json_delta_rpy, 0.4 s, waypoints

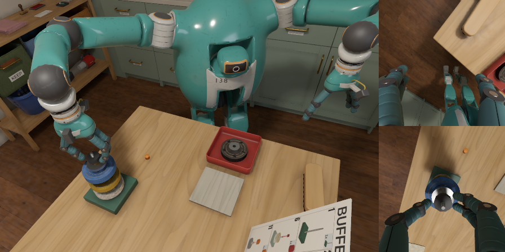R 448 -497 183, 0 0 -100, 21 98 0, 41, tips 0 -29 145, 12 29 147, -12 29 147. L 445 199 150, 0 0 -100, 0 -100 0, 126, tips 0 75 145, 12 -74 147, -12 -74 147. Base. Camera 919 -295 690, -70 10 -71, 21 97 -8

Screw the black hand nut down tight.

{"right": {"position": {"x": 2.8, "y": 0.1, "z": 0.5}, "rotation": {"roll": 0.0, "pitch": -0.1, "yaw": 52.7}, "grip": 0.34, "thumb": {"thumb_x": 0.0, "thumb_y": -0.3, "thumb_z": -0.1}, "index": {"index_x": 0.0, "index_y": 0.6, "index_z": -0.1}, "middle": {"middle_x": 0.0, "middle_y": 0.6, "middle_z": -0.1}}, "left": {"position": {"x": 0.1, "y": -0.2, "z": 0.0}}, "base": {"forward": 0.1, "left": -0.1, "turn_left": 0.0}}
